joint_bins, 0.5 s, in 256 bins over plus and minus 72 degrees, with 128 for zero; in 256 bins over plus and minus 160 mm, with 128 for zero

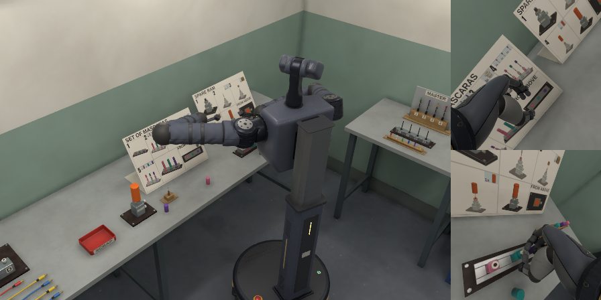R joints 73 28 -100 109 35 -89 117, 506 -79 93, 2 9 -100, 89 -45 -2, 2, tips 18 33 106, 19 56 107, 7 44 66, -10 41 59, -22 41 54. L joints 103 72 -122 129 43 -56 75, 468 280 170, 0 -1 -100, -100 0 0, 31, tips 15 -24 125, 24 -70 125, 7 -70 125, -10 -41 66, -22 -39 60. Torso joints 726. Base. Camera -1286 996 1494, 72 -36 -59, -45 -89 0

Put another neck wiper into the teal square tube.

128 128 128 128 128 128 128 20 128 123 129 127 135 130 128 128 128 128 128 128 128 128 128 128 128 128 128 128 128 128 82 128 128 128 128 128 128 128 128 128 128 128 128 128 128 128 128 128 128 128
